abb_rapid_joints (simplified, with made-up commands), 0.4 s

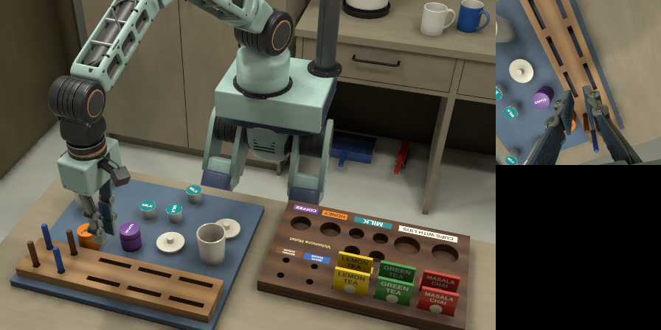R joints 23 45 18 67 -13 69 -87, 629 -135 150, 0 1 -100, 99 -15 0, 19. Torso joints 338. Base. Camera 1372 365 965, -76 -23 -61, -29 96 0
MoveAbsJ [22.7,45.4,17.5,67.2,-12.5,69.2,-87.2], v10, fine, tool0;
g_MoveTo 18.6;
Set_torso [338.2];
Set_base [0.0,0.0,0.0];

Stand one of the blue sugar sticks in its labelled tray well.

MoveAbsJ [26.4,54.3,16.4,51.3,-12.8,75.6,-93.5], v300, fine, tool0;
